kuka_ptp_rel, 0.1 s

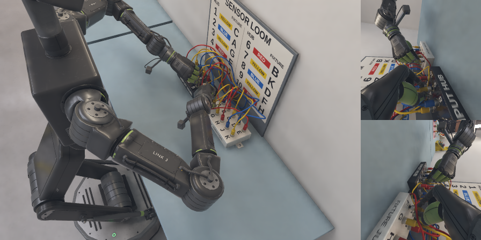R joints 63 51 -84 118 -143 34 160, 491 -83 71, 71 1 -70, 0 100 2, 2, tips 18 34 124, 16 58 126, 7 45 64, -10 43 57, -21 42 52. L joints 74 48 -99 117 20 -25 6, 489 54 73, 70 -11 -70, 0 99 -15, 3, tips 15 -33 124, 16 -58 126, 7 -45 65, -10 -42 58, -22 -41 52. Torso joints 437. Base. Camera 68 -683 896, 26 55 -79, 91 -42 0

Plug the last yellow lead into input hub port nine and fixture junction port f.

R: PTP_REL {A1 -0.26, A2 0.04, A3 0.13, A4 0.11, A5 -0.53, A6 0.00, A7 0.07}
R: GRIP(0.0)
R: SET_thumb({thumb_x -0.9, thumb_y 1.5, thumb_z -0.5})
L: PTP_REL {A1 -0.53, A2 0.08, A3 0.32, A4 -0.01, A5 -0.72, A6 0.17, A7 0.23}
L: GRIP(0.6)
L: SET_thumb({thumb_x 0.4, thumb_y -1.2, thumb_z -0.5})
L: SET_index({index_x 0.5, index_y 1.4, index_z -0.5})
L: SET_middle({middle_x 0.0, middle_y 0.0, middle_z -1.1})
